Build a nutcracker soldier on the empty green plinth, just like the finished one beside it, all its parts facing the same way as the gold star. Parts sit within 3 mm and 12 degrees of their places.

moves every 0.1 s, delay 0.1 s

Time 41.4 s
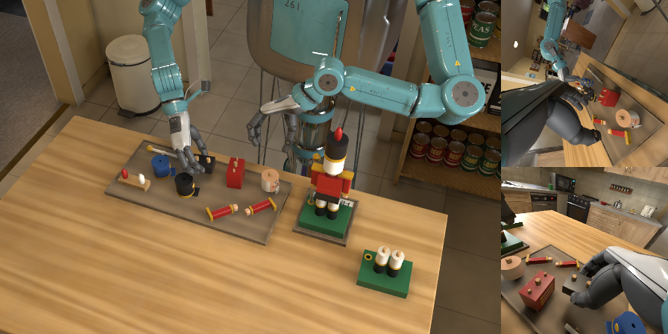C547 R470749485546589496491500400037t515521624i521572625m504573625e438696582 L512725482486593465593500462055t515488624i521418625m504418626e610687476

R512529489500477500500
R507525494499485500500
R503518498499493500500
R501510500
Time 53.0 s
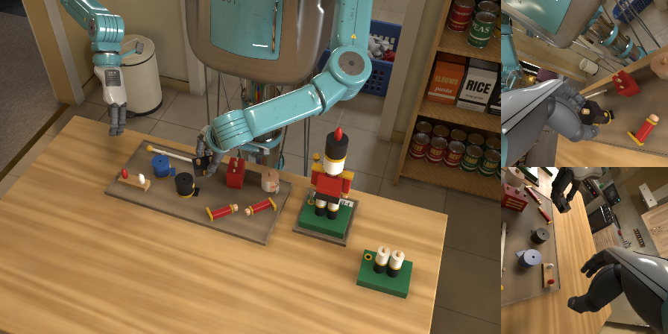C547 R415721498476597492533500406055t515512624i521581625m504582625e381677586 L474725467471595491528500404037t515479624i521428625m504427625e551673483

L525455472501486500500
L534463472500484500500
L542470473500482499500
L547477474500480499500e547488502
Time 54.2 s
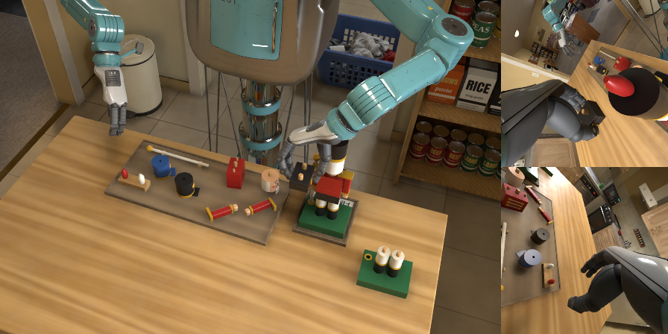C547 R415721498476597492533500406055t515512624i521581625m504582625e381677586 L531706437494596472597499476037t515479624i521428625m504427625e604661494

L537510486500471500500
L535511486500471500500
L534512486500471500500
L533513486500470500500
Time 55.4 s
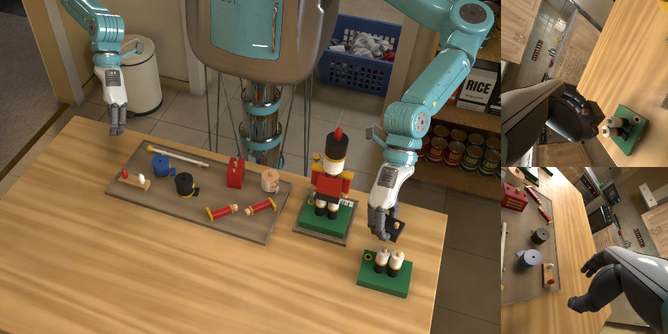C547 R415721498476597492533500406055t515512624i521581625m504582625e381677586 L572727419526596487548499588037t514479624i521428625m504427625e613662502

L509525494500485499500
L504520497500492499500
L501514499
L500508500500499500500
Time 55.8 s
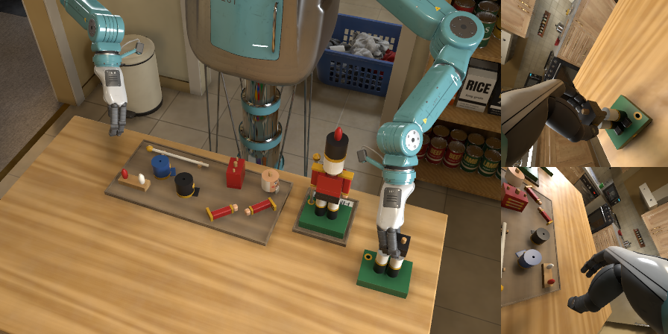C547 R415721498476597492533500406055t515512624i521581625m504582625e381677586 L575736418528596491535498594037t514479624i521428625m504427625e610667501

hold
hold
hold
L499500500499500500500
L499501499499499500500
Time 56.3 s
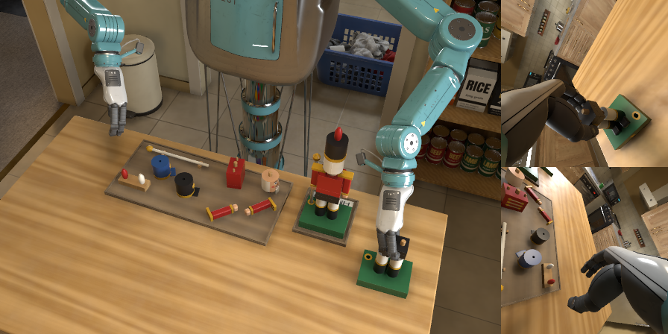C547 R415721498476597492533500406055t515512624i521581625m504582625e381677586 L575737418528595491534499594037t514479624i521428625m504427625e610667501

L499502498
L499503499
L500503500
L500503500
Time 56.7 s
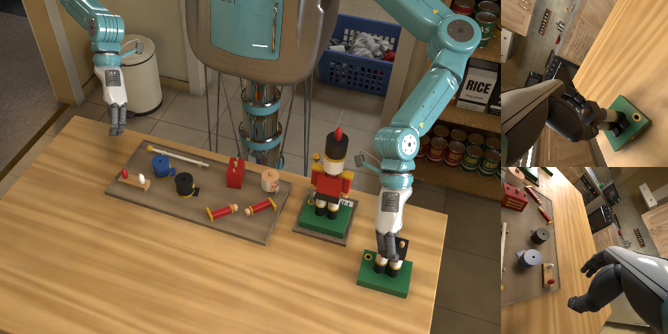C547 R415721498476597492533500406055t515512624i521581625m504582625e381677586 L574738417528595491534499594037t514479624i521428625m504427625e609668500

L500503500
L500503500
L500504500
L500504500
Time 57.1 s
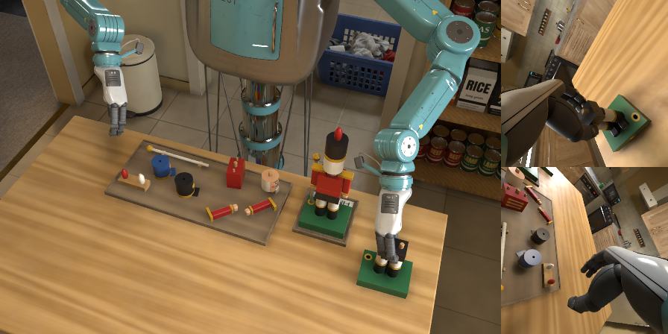C547 R415721498476597492533500406055t515512624i521581625m504582625e381677586 L574739417528595491534499594037t514479624i521428625m504427625e609668500

L500505501
L500505500
L500504500
hold
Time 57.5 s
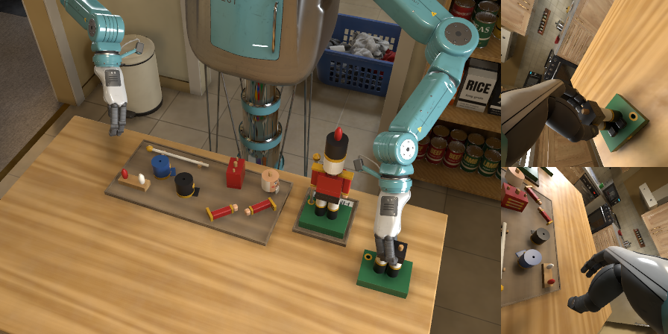C547 R415721498476597492533500406055t515512624i521581625m504582625e381677586 L574741417528595491534499594037t514479624i521428625m504427625e608669500

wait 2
Lt501492498i500505499m500503499
Lt501500500i500500501m500501500
Lt500501500i500499500m500499500
Lt500501500i500498500m500498500
Lt500502500i500498499m500497500
Lt500502500i500497500m500497500
Lt500505500i500495500m500495500
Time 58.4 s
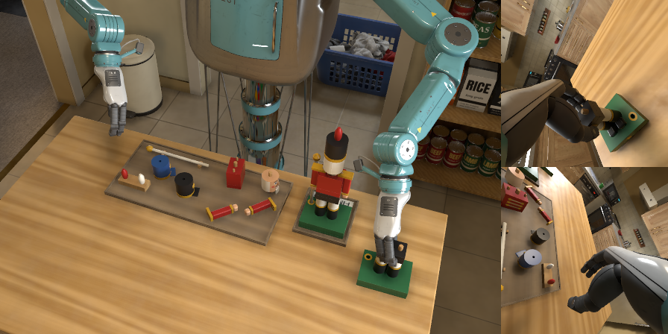C547 R415721498476597492533500406055t515512624i521581625m504582625e381677586 L574742417528595491534499594042t514482624i521425625m504425625e608669500

Lt501504500
hold
hold
L500494500
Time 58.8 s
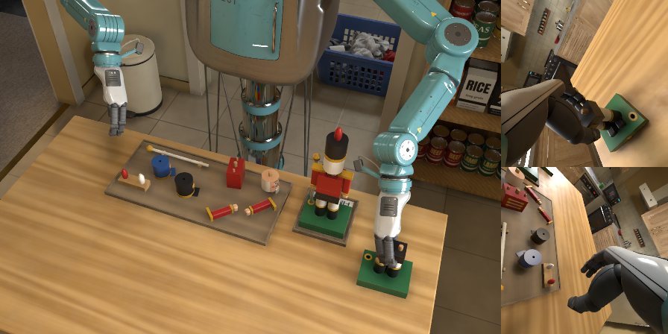C547 R415721498476597492533500406055t515512624i521581625m504582625e381677586 L574742417528595491534499594051t515486624i521421625m504420625e608669500

L499484500
L500471495t500505500i500495500m500495500
L503460487500499500500t500510500i500490500m500490500
L502452480499499499500
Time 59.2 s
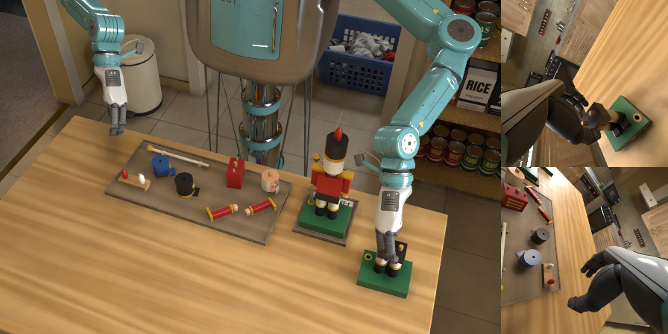C547 R415721498476597492533500406055t515512624i521581625m504582625e381677586 L574733416528595490533499594056t515488624i521418625m504418625e610665500

L498448478499499498500i500494500e492485488
L486452484e488487486
L469461495500498498500e484492485
L457475509499498498500
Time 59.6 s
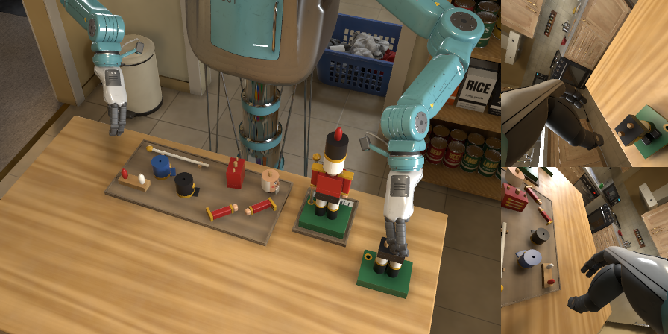C547 R415721498476597492533500406055t515512624i521581625m504582625e381677586 L571712408530595490532500595070t515496624i521410625m504410625e605660494

L451491521499498497500
L451503530499498497500
L453510534499498497500
L455513536499498497500
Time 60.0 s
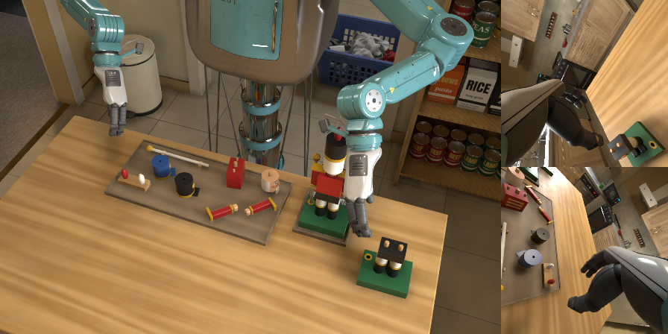C547 R415721498476597492533500406055t515512624i521581625m504582625e381677586 L550709418534593490529500596071t515496624i521410625m504410625e598664490

L457515536499499497500
L458518537500499497500e475513491
L459520538500498497500e471514491
L460519539499498496500
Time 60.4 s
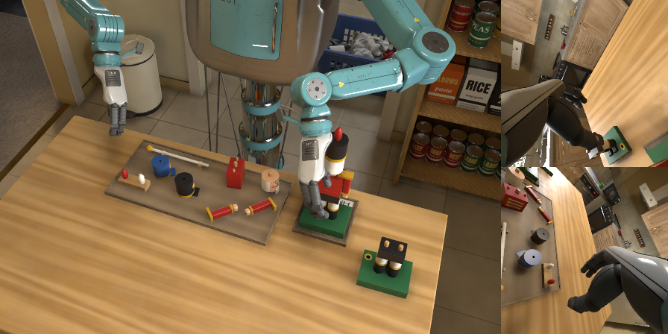C547 R415721498476597492533500406055t515512624i521581625m504582625e381677586 L532716434539591489527500596071t515496624i521410625m504410625e587670487

L461521539499498496500
L462522539499498496500
L463522540500498496500
L463522541500498496500e457519503
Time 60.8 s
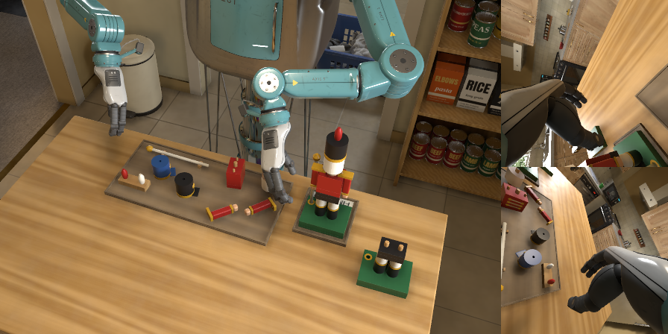C547 R415721498476597492533500406055t515512624i521581625m504582625e381677586 L516725451545589489524500597071t515496624i521410625m504410625e571679486

L464523540499498496500
L465524540499499495500
L465525542500499495500e452509508
L466525542500499496500e448493503
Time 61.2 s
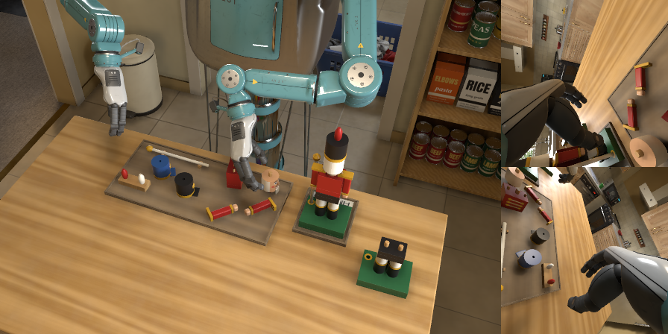C547 R415721498476597492533500406055t515512624i521581625m504582625e381677586 L501735469551585489522500598071t515496624i521410625m504410625e551686489

L468524539499499496500e448490506
L473523534499499497500e455497513
L479520528500499498500e467504516
L486516521500499499500e479507515
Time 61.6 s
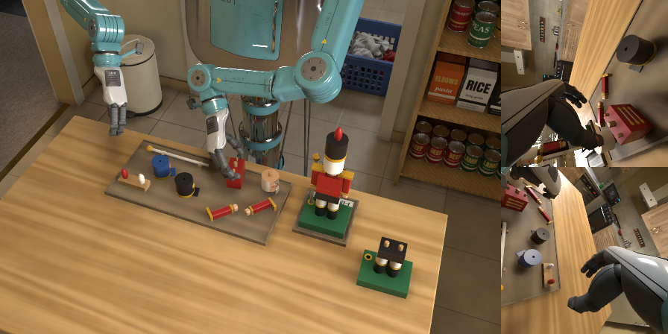C547 R415721498476597492533500406055t515512624i521581625m504582625e381677586 L488745485556582488520500598071t515496624i521410625m504410625e531685494

L492512514
L495507507
L498503502
hold
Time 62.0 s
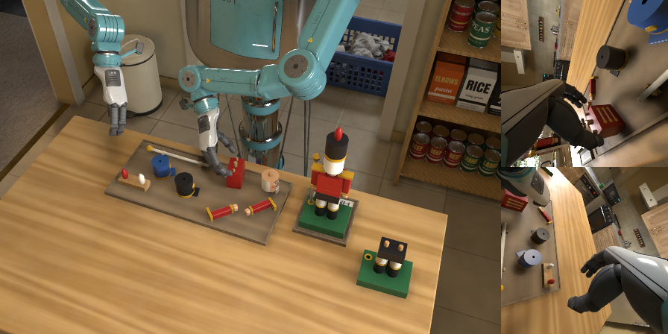C547 R415721498476597492533500406055t515512624i521581625m504582625e381677586 L485749490556582489519500598071t515496624i521410625m504410625e528687498

hold
hold
hold
L502507500
L505514500
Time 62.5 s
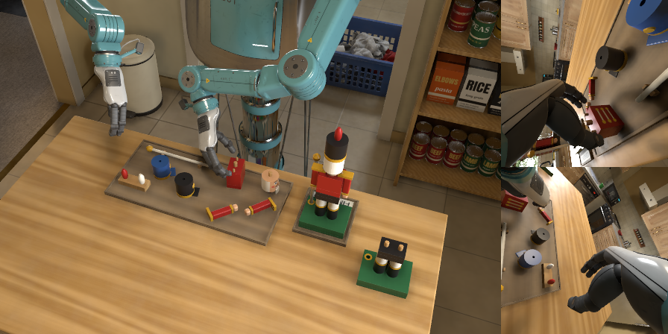C547 R415721498476597492533500406055t515512624i521581625m504582625e381677586 L485749490556582489519500598071t515496624i521410625m504410625e528687498

L506516500
L505516499
L504515499
L504513499
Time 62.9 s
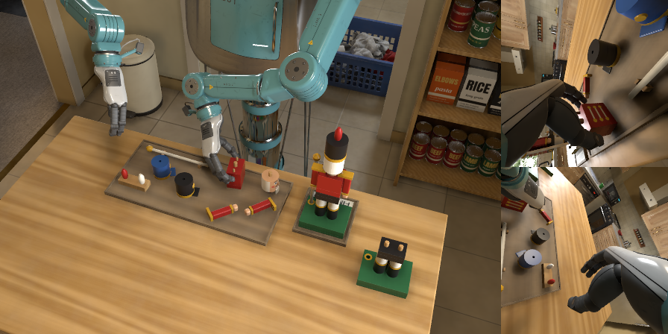C547 R415721498476597492533500406055t515512624i521581625m504582625e381677586 L487756490556582489519500598071t515496624i521410625m504410625e530690499

hold
L501502500
hold
Lt500494500i500505500m500505500
L500501500
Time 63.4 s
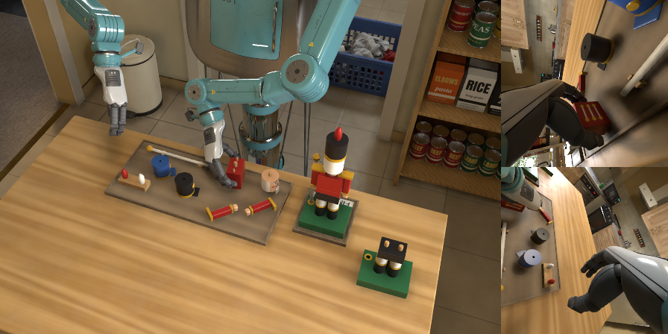C547 R415721498476597492533500406055t515512624i521581625m504582625e381677586 L488759490556582489519500598071t515496624i521410625m504410625e530691500

Lt500494500i500505500m500505500
Lt500495500i500505500m500505500
L500500500t500496500i500505500m500505500
Lt500496500i500505500m500505500
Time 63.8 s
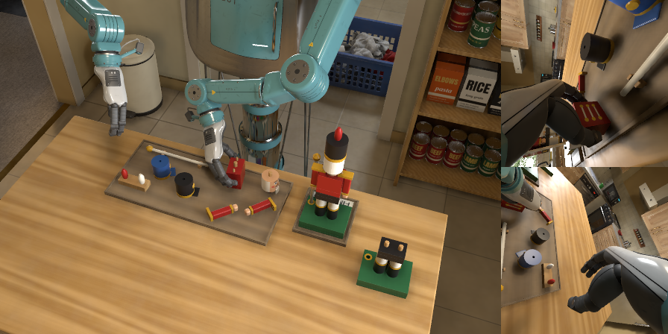C547 R415721498476597492533500406055t515512624i521581625m504582625e381677586 L488759490556582489519500598057t515489624i521417625m504417625e530691500

Lt500496500i500505500m500505500
Lt500498500i500501500m500501500
Lt500491499i500504499m500502499
Lt501485498i500508499m500504499
Lt501484498i499509499
Lt501483498i499511499m500507499
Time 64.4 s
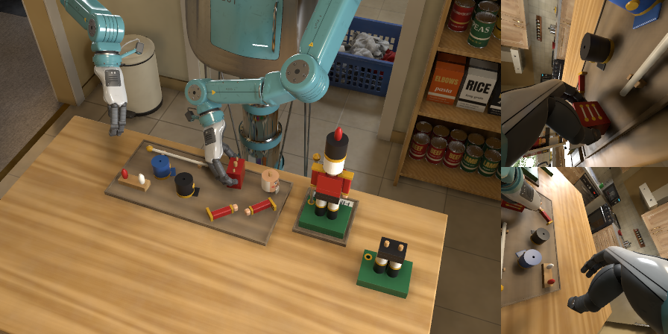C547 R415721498476597492533500406055t515512624i521581625m504582625e381677586 L488759490556582489519500598051t515486624i521420625m504420625e530691500

hold
hold
L501490497501501500500
L503479493501503500500
L508469483500510502500e521478474
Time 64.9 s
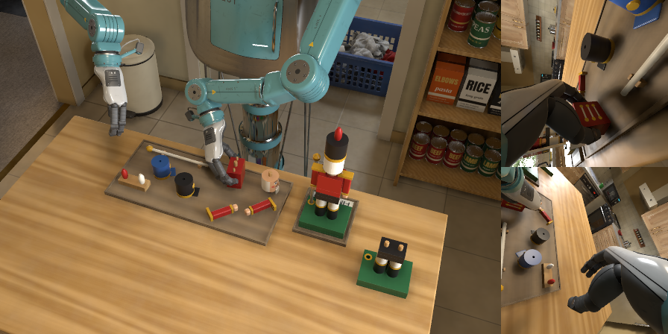C547 R415721498476597492533500406055t515512624i521581625m504582625e381677586 L488756489556582489520499598051t515486624i521421625m504420625e532689497

L513462474501518504500e535468466
L518458468502523504500e547461465
L520457466502526503500e554457470
L521458465502527503500e559456477
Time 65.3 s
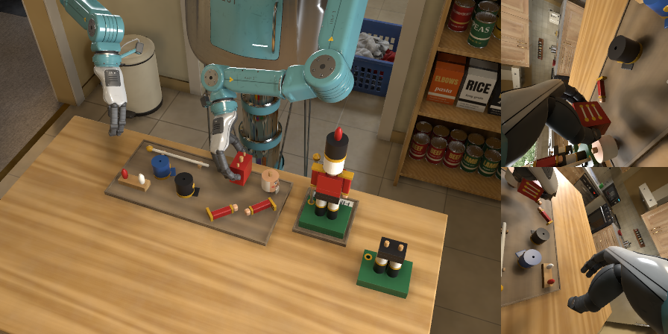C547 R415721498476597492533500406055t515512624i521581625m504582625e381677586 L494740477547585476547500588051t515486624i521421625m504420625e551673483

L521459465502528502500e564456486
L523461465501528501500e567458496
L526461465501527501500e567460506
L529463465501526501500e566465515
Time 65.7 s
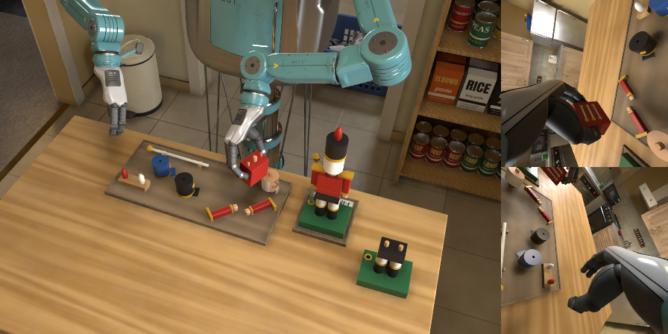C547 R415721498476597492533500406055t515512624i521581625m504582625e381677586 L503723461531587461579500562051t515486624i521421625m504420625e579655481

L531466465501526500500e559469521
L535470465500525499500e552475525
L537474466499524499500e543478525
L536480470498520500500
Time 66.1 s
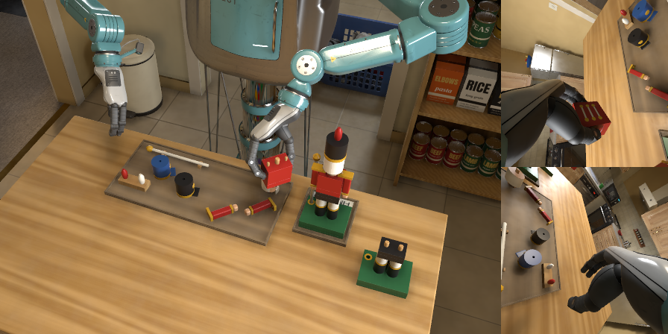C547 R415721498476597492533500406055t515512624i521581625m504582625e381677586 L516709446515588454596499529051t515486624i521421625m504420625e602643491

L534487474498517500500t499483498i500511499
L534492477499515499500
L536497479499514499500
L538502481498513500500
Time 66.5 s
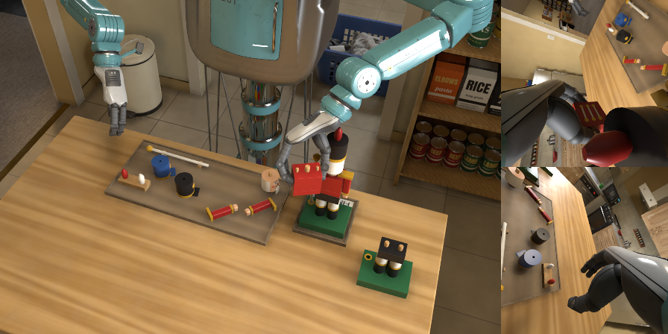C547 R415721498476597492533500406055t515512624i521581625m504582625e381677586 L531703434502586450600500504051t514486624i521421625m504420625e611641498

L542508482498514500500
L547514482498515500500
L550520482497515500500
L550524484497514501500
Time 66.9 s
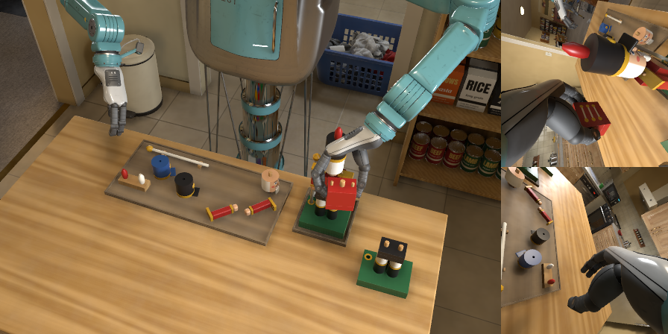C547 R415721498476597492533500406055t515512624i521581625m504582625e381677586 L550708426492585448599500484051t514487624i521421625m504420625e615647502

L547527485497512501500t502483498i500510499
L542528486498510500500
L535526489498507500500
L526523492498505500500
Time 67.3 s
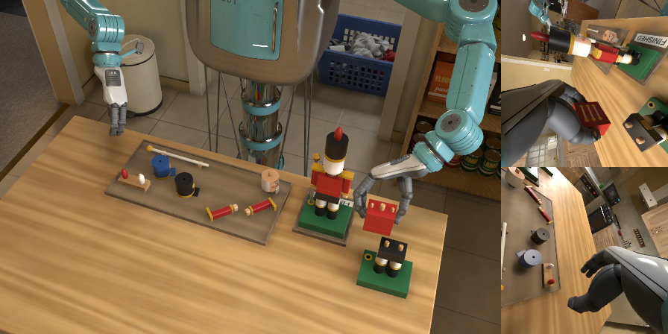C547 R415721498476597492533500406055t515512624i521581625m504582625e381677586 L569719420481583448595501468051t515486624i521421625m504420625e611654499

L517519494
L509515497e493514495
L505510499
L502505500500500499500
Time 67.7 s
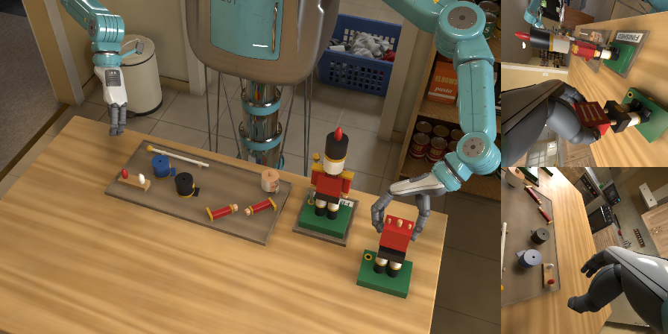C547 R415721498476597492533500406055t515512624i521581625m504582625e381677586 L575727418479582447594501465051t515486624i521421625m504420625e608660497

hold
hold
hold
L501500500
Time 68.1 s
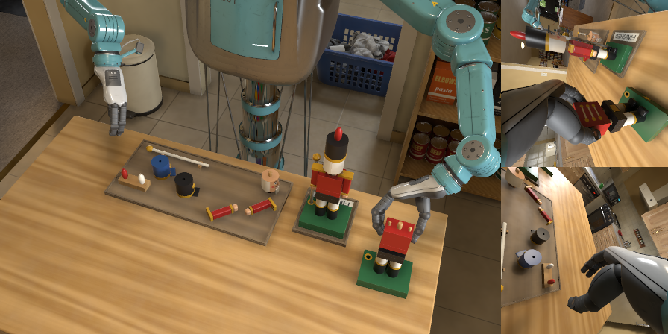C547 R415721498476597492533500406055t515512624i521581625m504582625e381677586 L575728418480583447593500464051t515486624i521421625m504420625e608660497

L501500501501499501500
L500501501
L500502500
L500503500e500506502
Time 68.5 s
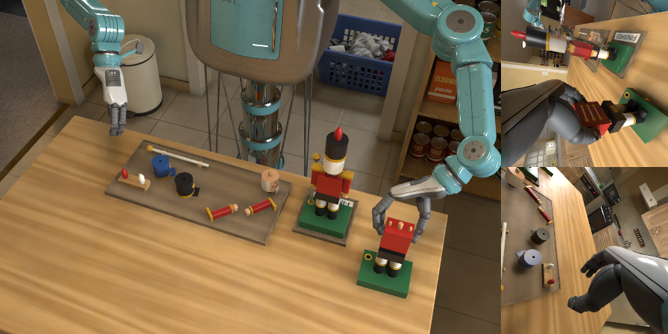C547 R415721498476597492533500406055t515512624i521581625m504582625e381677586 L576728418480583448594501465051t515486624i521421625m504420625e608660497

hold
L500503501
L499503500
L499504500
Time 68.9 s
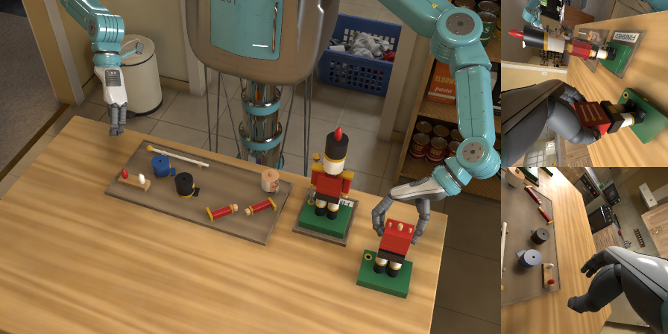C547 R415721498476597492533500406055t515512624i521581625m504582625e381677586 L576729418480583448594501465051t515486624i521421625m504420625e608662497

L500504500e499506501
L500504500e499507502
L501504500e498506500
L500503500
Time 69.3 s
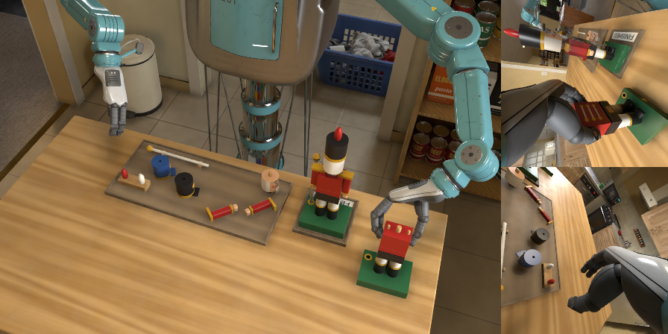C547 R415721498476597492533500406055t515512624i521581625m504582625e381677586 L576731418480583448594501465051t515486624i521421625m504420625e607664497

L500502500
hold
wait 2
Rt500497501i499504501m500496498
Rt500490501i497512501m500482489
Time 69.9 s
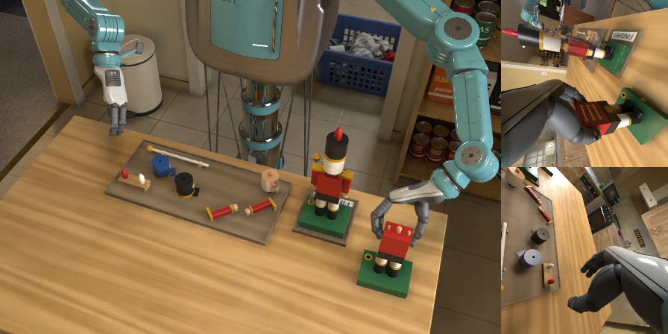C547 R415721498476597492533500406055t515512624i521582625m504581625e381677586 L576731418480583448594501465051t515486624i521421625m504420625e607664497

Rt501483500i496516500m501469472
Rt501481498i496516498m502468461
Rt501485498i497513498m502481462
Rt500492498i498508498m501493477
